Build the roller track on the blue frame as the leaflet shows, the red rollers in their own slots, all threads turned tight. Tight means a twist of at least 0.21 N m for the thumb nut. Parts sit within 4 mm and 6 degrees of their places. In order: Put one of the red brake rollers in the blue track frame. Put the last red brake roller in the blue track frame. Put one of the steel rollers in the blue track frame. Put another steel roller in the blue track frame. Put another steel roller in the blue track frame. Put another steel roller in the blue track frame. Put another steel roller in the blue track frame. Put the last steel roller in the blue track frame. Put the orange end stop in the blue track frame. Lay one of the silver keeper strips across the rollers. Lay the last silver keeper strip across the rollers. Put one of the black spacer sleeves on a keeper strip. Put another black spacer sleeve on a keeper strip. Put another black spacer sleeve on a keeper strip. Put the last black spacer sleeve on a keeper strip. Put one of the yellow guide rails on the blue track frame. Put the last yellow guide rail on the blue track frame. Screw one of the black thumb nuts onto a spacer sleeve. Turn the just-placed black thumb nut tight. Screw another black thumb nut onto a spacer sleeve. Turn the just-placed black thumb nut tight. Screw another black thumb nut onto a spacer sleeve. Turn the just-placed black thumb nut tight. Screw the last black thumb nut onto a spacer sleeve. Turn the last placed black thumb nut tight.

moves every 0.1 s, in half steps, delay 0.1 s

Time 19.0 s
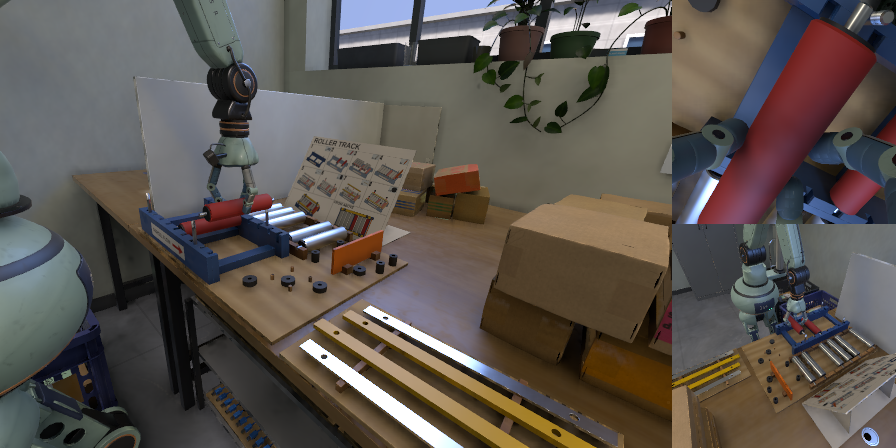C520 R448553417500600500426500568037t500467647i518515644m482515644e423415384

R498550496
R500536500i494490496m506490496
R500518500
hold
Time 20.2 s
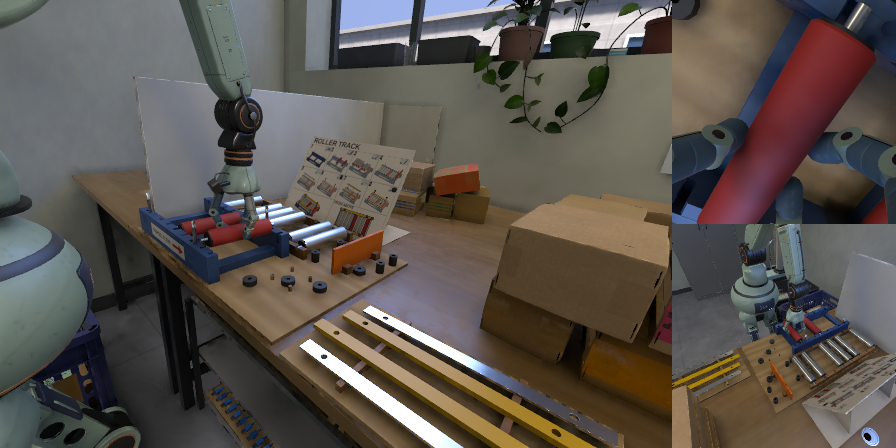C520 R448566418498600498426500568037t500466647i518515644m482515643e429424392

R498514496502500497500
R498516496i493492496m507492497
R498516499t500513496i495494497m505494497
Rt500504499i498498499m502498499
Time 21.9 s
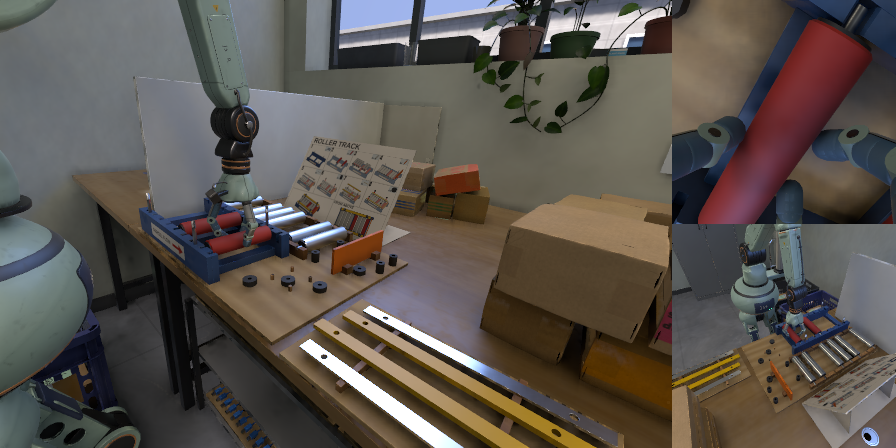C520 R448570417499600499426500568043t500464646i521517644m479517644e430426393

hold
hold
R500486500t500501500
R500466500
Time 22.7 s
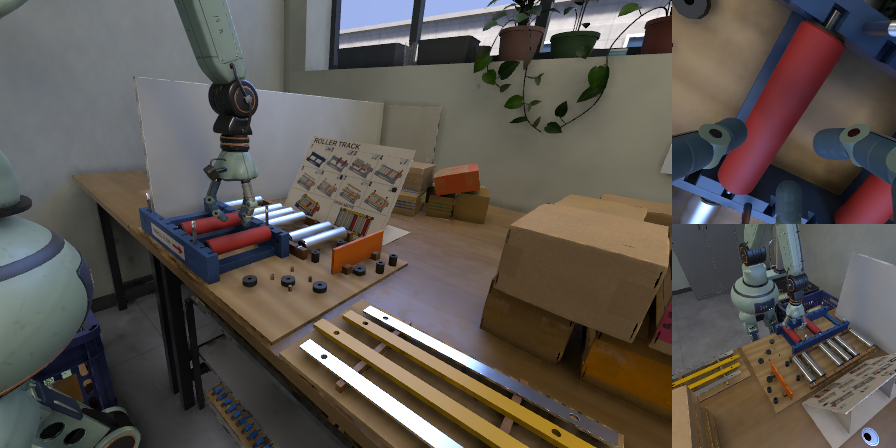C520 R448554419499600499426500568048t500465646i525518645m475517645e423416385

R481466576m494501502
R476488593502500501500i503500501
R472500600
R472502600503500502500
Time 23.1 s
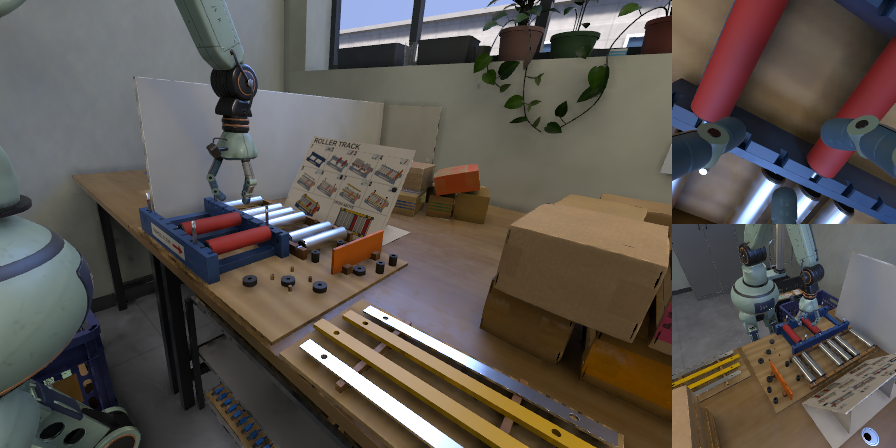C520 R443549436499600500426499568054t500464646i530518646m470518646e420416389

R474502599
R472500600503500502500
R472500600503500502500
R472500600505500504500
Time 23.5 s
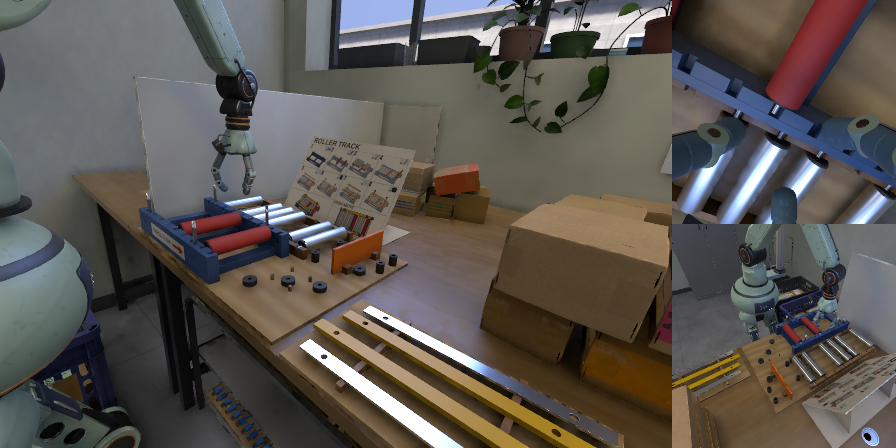C520 R436549460497600501427497568055t500464646i530518646m469518646e417426402

R474500599
R472500600504500501500
R472502600504500501500
R471502599
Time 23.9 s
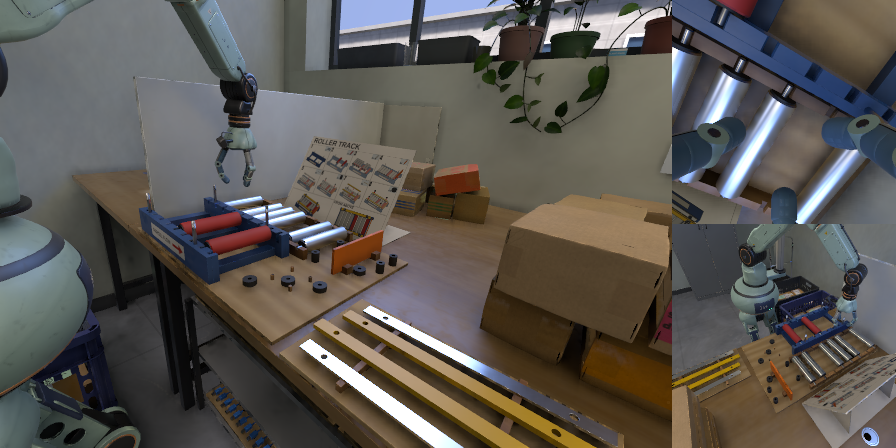C520 R430549482495600503426495568055t500464646i530518646m469518646e414436412

R472502600503500502500
R472504600505500504500
R476520593
R478538580504500501500
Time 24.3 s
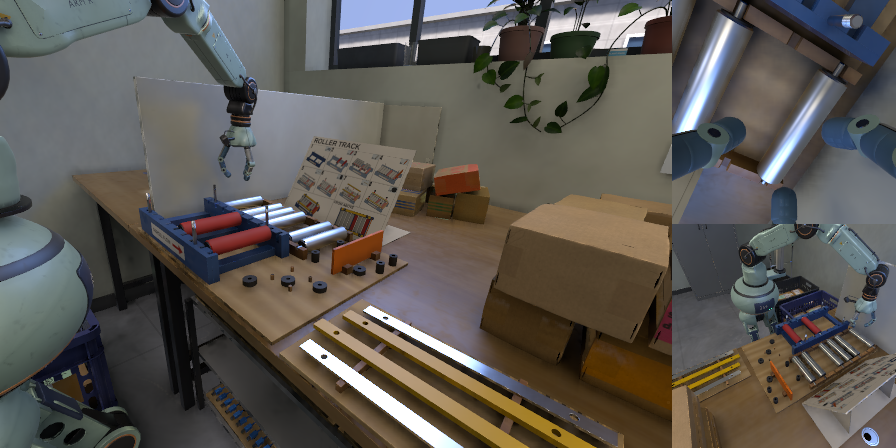C520 R424551503494600504427492568055t500464646i530518646m469518646e411454423

R484558556
R491566531
R497558513
R502540504
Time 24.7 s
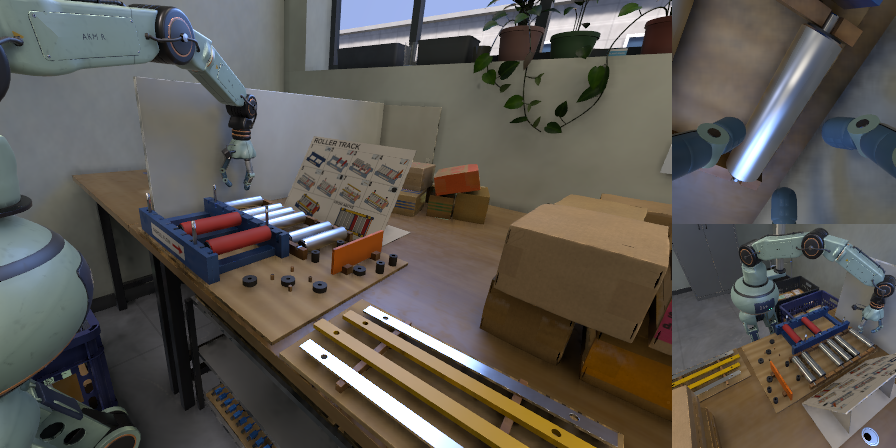C520 R422563512493600505427491567055t500464646i530518646m469518646e410470429

R502520501
hold
R500500500
hold
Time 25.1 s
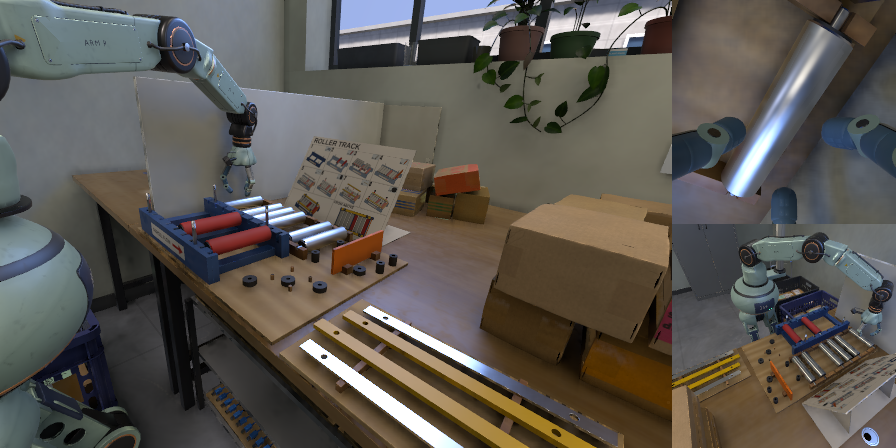C520 R422566512493600506427491567055t500464646i530518646m469518646e410472429

R500502500
R497512500
R496526499
R494536501500498500500
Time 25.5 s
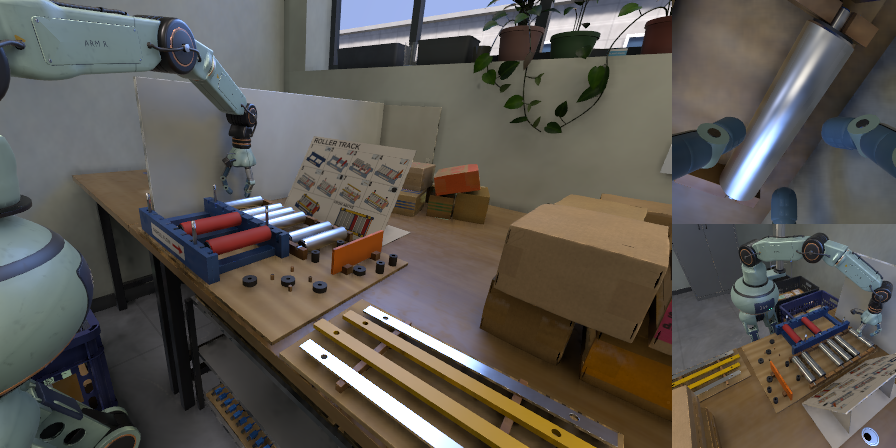C520 R422569512493600506427491567055t500464646i530518646m469518646e410473429

R496540502
R496536502
R496530502t500505500i495497500m505497500
R498516503t500501500i499499500m502499500
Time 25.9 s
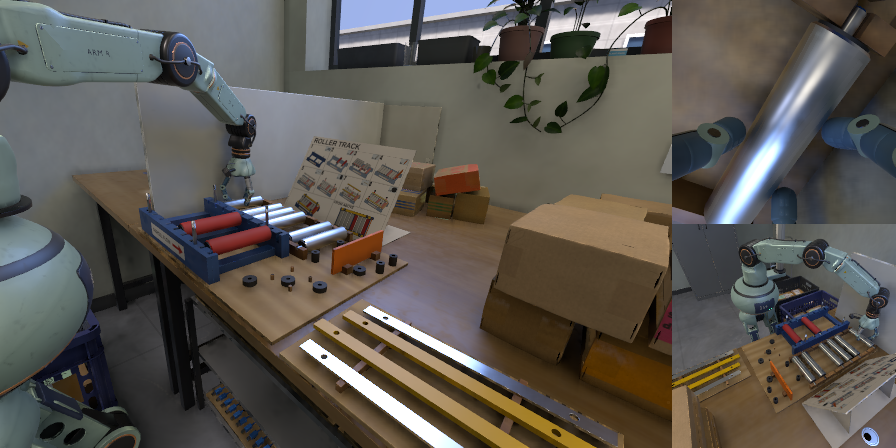C520 R421576512493600506426491567053t500465646i530518646m470517647e409479430

R498504503t500505499i493496498m507496498
Rt500510497i488492495m512492495
Rt500514495i483490493m516490493
Rt500515495i488491495m512492495
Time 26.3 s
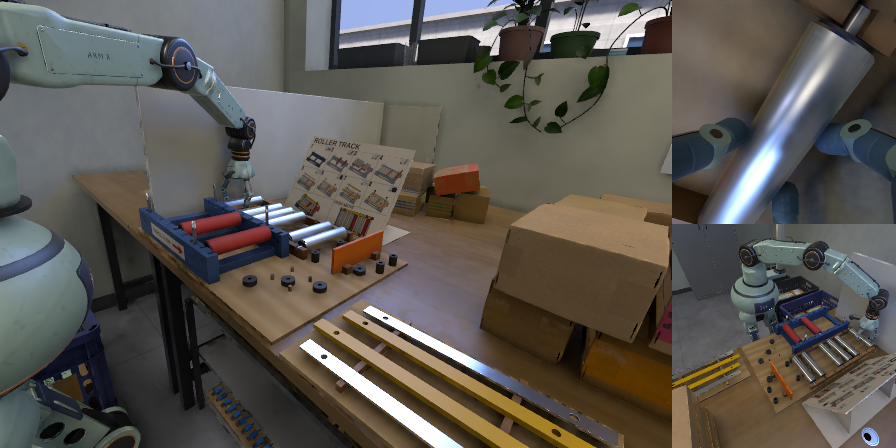C520 R420577513493600506426491567043t500466646i523515645m477515645e409480431

R500500500t500518495i492491497m508491497
Ri496491498m504491498
Rt500516495i497490498m503490498
R500498500i497489497m503489497
R500486500
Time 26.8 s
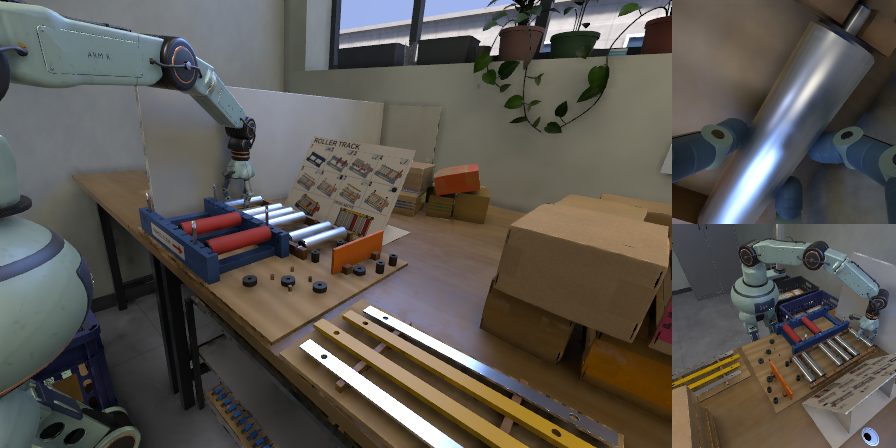C520 R420577513493600506426491567038t500466646i518515644m482514644e409480431

R500466500i498488497m503488497
R500438500
R500418500m502488498
R498406496i491492496m508492496
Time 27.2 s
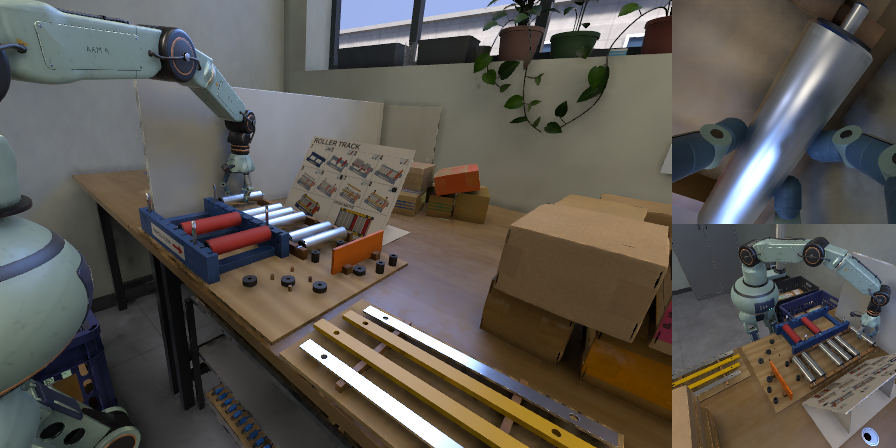C520 R420568513493600506426491567038t500465647i519513644m482514644e409471429

R491404485
R474420465498500499500
R456446440497500498500
R444470426495500496500
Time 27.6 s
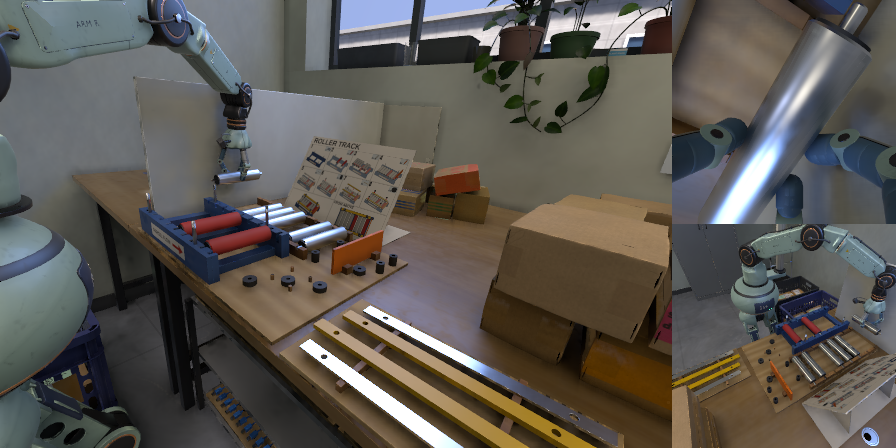C520 R417550507494600506426491567035t500466646i516514643m484514644e406451423

R440488418495500496500
R440498415495500496500
R441498416495502496500
R440498418495502496500
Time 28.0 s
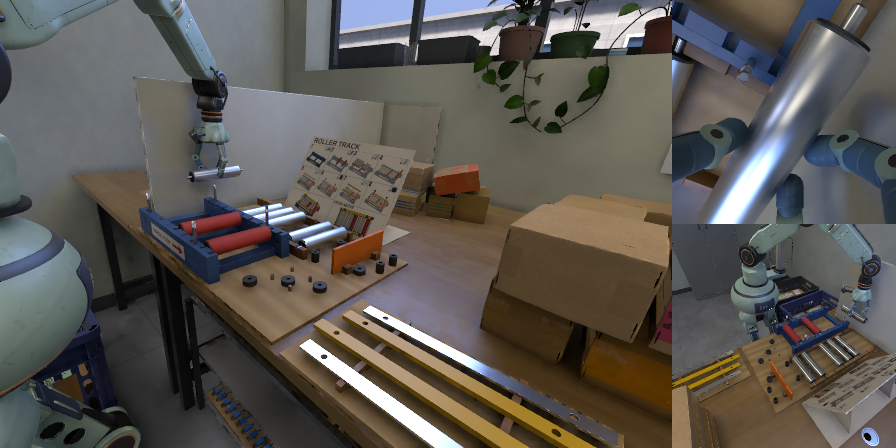C520 R404548489497600504426495567035t500466646i515514643m484514644e400434414

R440502420494500498500
R450514431494500498500
R462528445
R476544469
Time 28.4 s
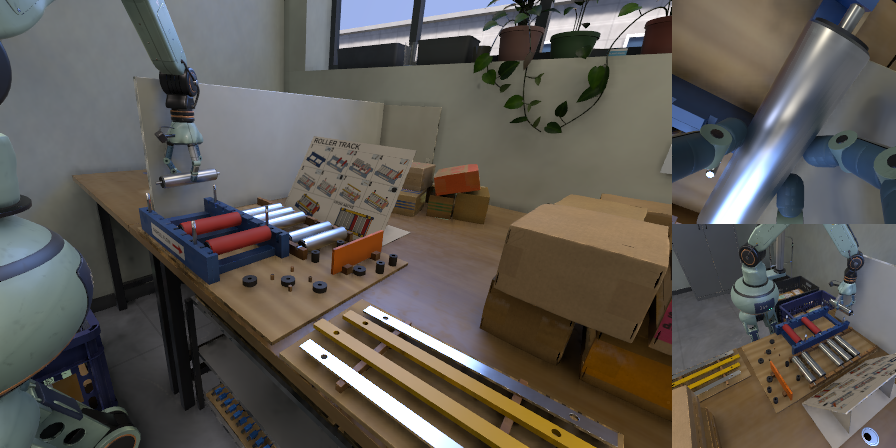C520 R392550473499600501427499568034t500466646i515514643m484514643e394428409

R491554488498500499500
R498548496
R500534500
R500518500
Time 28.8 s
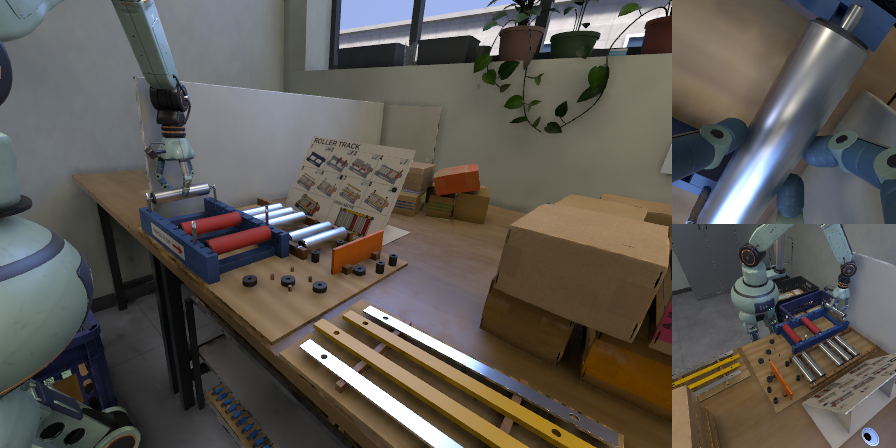C520 R390560471500600501427500568034t500466646i514514643m484514643e394433414

hold
hold
hold
R498504499491500508500
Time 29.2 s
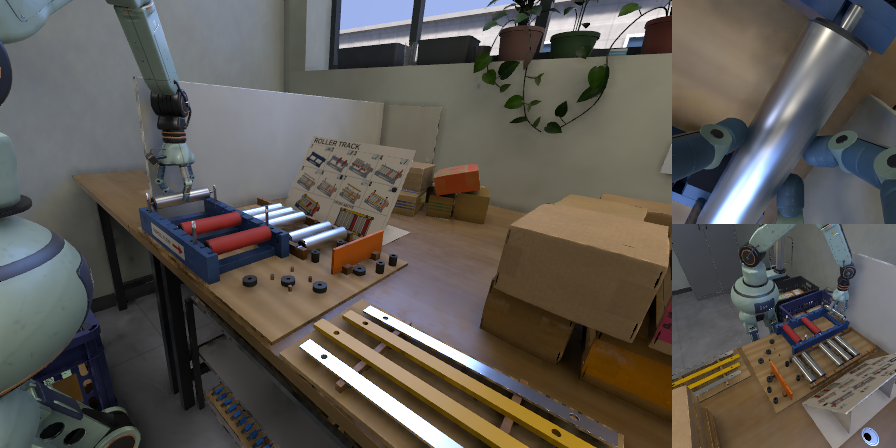C520 R390562471500600501427499568034t500466646i514514643m484514643e394433414

R496508499483500515500
R499508504489500511500
R505506507
R503510502501500498500
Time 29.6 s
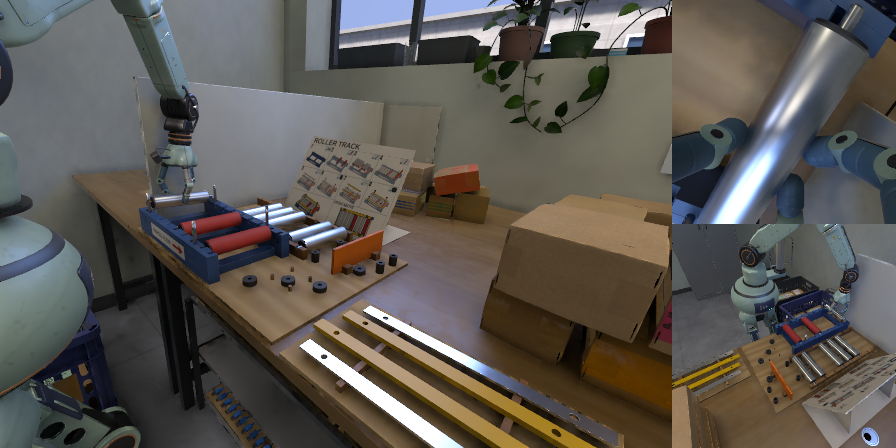C520 R390564471493599493427499568034t500466646i514514643m484514643e396437417

R500512500505500497500
R498512499507500495500
R497514498
R497516498
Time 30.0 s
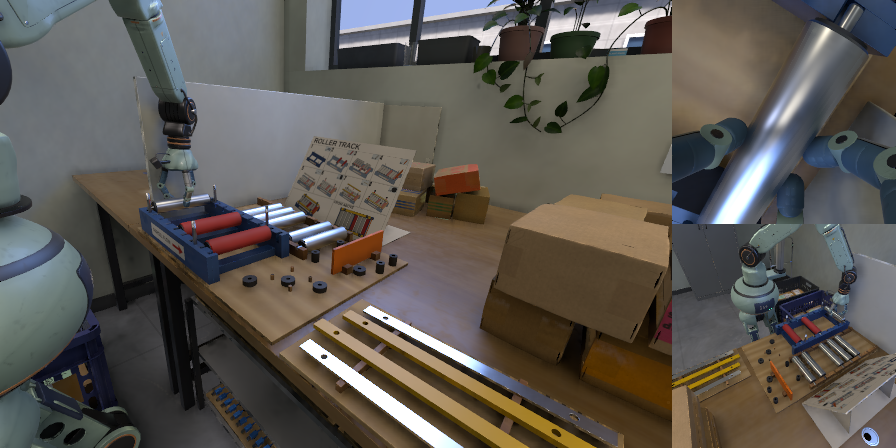C520 R389567471495600496427499568034t500466646i514514643m484514643e395438417

R498516499t500516495i496494497m506493496
Rt500512497i500496499m501495499
Rt500505499i509501502m493501502
Rt500499500i514505503m487504503
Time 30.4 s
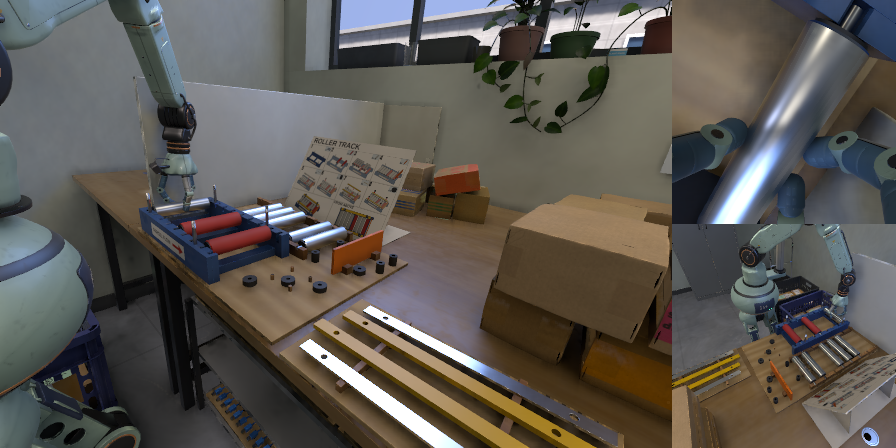C520 R389569471495600496427499568036t500466647i515514643m484515644e395439418

Ri515505504m486504503
Ri514503503m487503502
Ri506500501m494500501
Ri501499500m498499500
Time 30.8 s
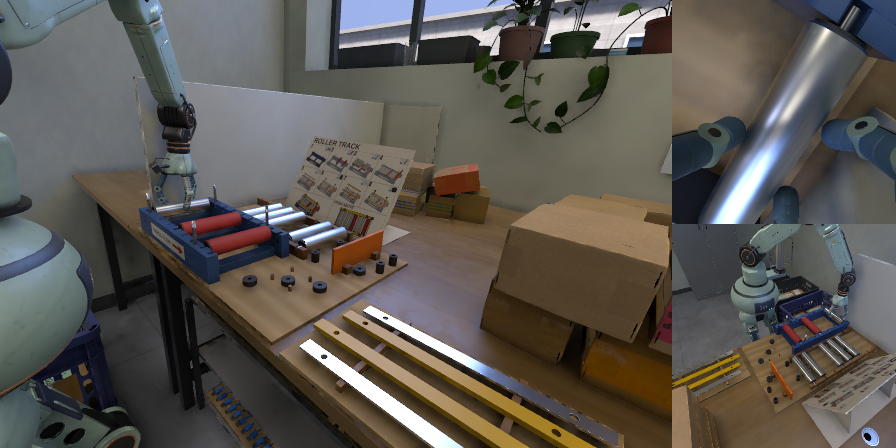C520 R389569471495600496427499568056t500464647i532518647m469518647e395439418

hold
hold
R502484501t500501500m501500500
R502464501
R502436501
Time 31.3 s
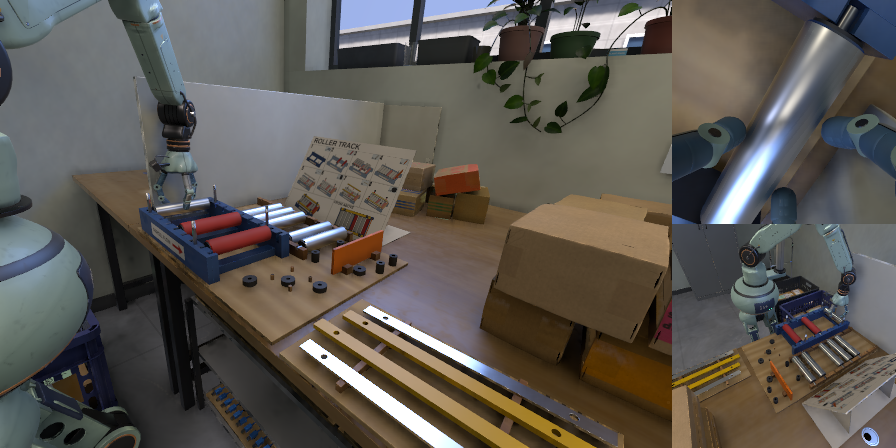C520 R389567471495600496427499568055t500465647i531518647m469518647e395438418

R506418505t500499500i501500500m499500500
R532428515m499500500
R562448525500500497500
R584474535
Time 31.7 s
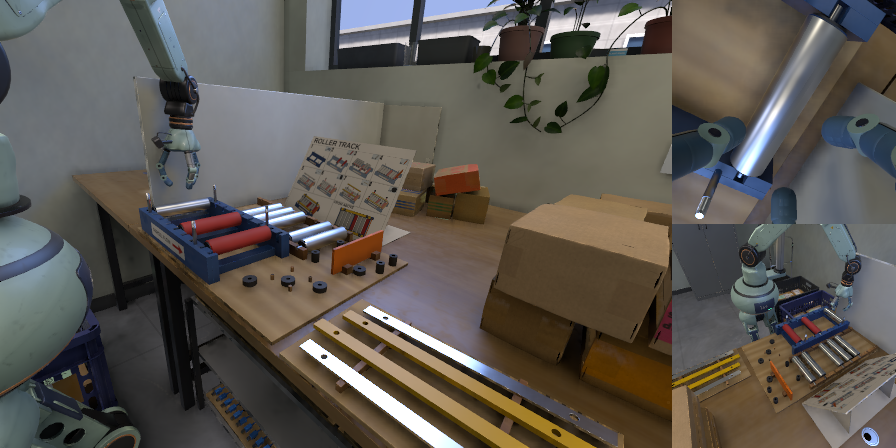C520 R396550474496600497427499568056t500464647i531518647m469518647e398430411

R595492541501500498500
R599502542502500497500
R598502541
R598500541502500497500
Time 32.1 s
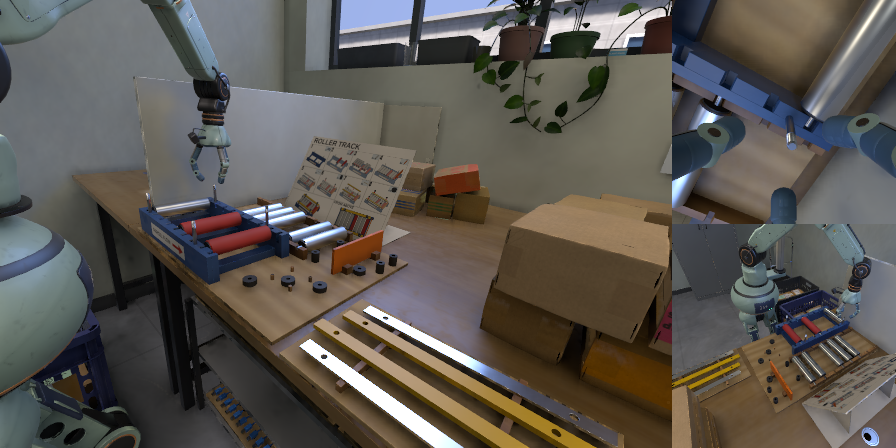C520 R418549482497600497427500568056t500464647i531518647m469518647e407437414

R598502541504500498500
R593518540502500497500
R581536536502500497500
R557556524
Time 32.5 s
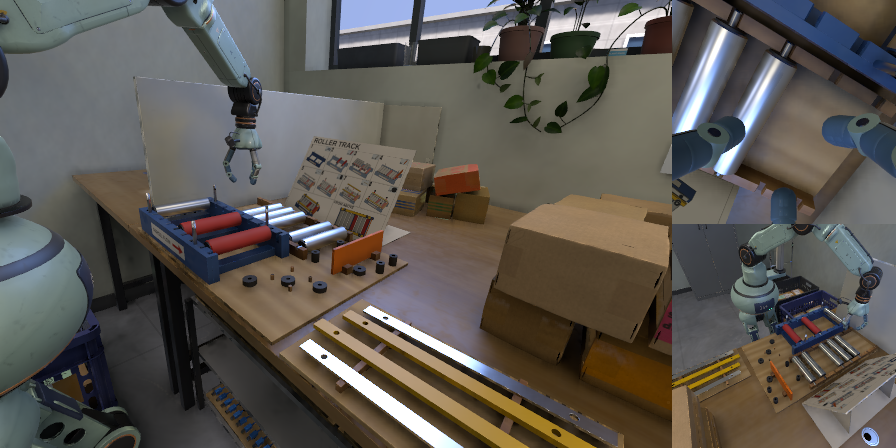C520 R438553491499600499427500568056t500464647i531518647m469518647e416449419

R533568513502500497500
R513560505
R503540502
R500520500
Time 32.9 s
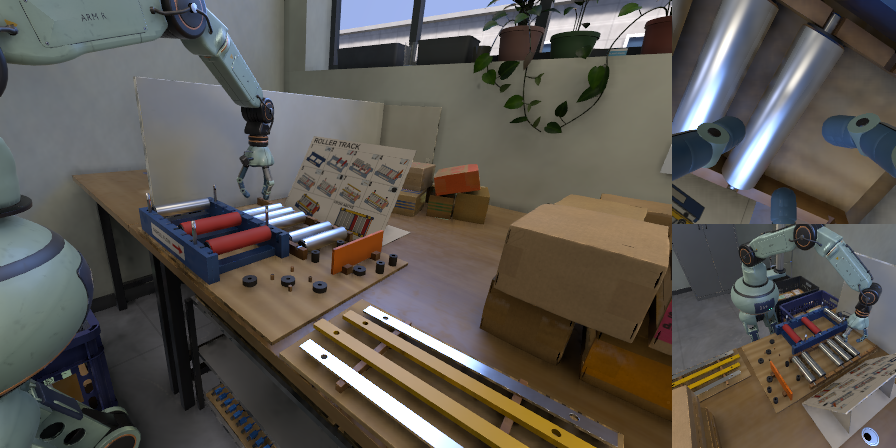C520 R442564493500600499426500568056t500464647i531518647m469518647e419457422

hold
R498502499
hold
hold
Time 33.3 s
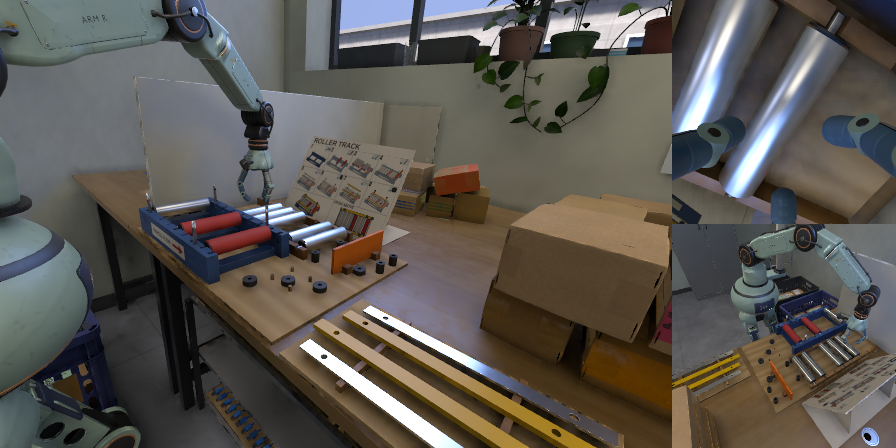C520 R442566493500600500427500568056t500464647i531518647m469518647e419458422

hold
R502514501
R500528503500498500500
R500540503
R500542503
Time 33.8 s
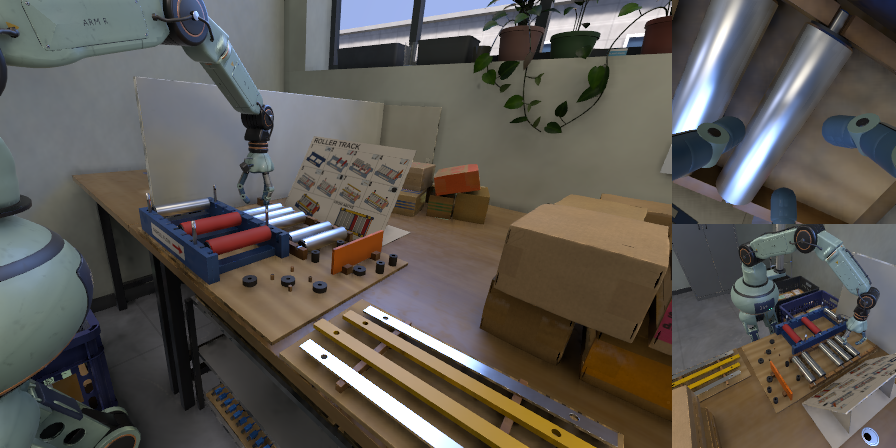C520 R442570493500600500426500567056t500464647i531518647m469518647e419462424

R500538500
R500528500t500506500i494497500m505497500
R500516500t500502499i497499499m502499499
R498504503t500506498i492496497m508496497
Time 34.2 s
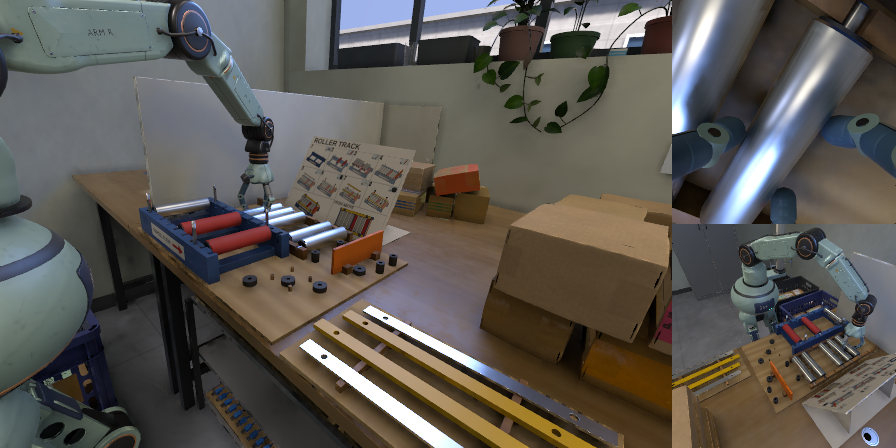C520 R442577493500600500426500567052t500465647i529517647m471517647e420467425

Rt500511496i487492494m513492495
Rt500515495i485490493m515490494
Rt500515495i489491496m510492496
Rt500518495i494491498m507491498
